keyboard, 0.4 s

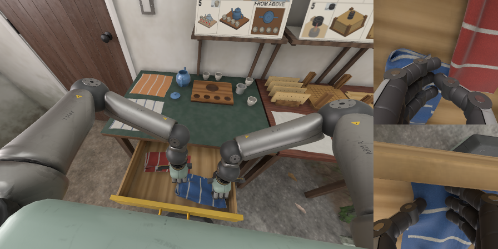R 145 698 168, 0 100 -1, 7 -1 -100, 25, tips 0 -22 145, 23 21 147, 0 20 147, -23 21 146. L -33 663 215, 0 100 0, -1 0 100, 0, tips 0 6 144, 23 -2 146, 0 -8 148, -23 -2 146. Base. Camera 1374, 0 78 62, 100 0 0

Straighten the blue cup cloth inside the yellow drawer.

R> f1 e3 z3 L> a1 f1 s5 q1 z23 thumb 0 19 1 index 0 -19 1 middle 0 -16 1 ring 0 -20 1
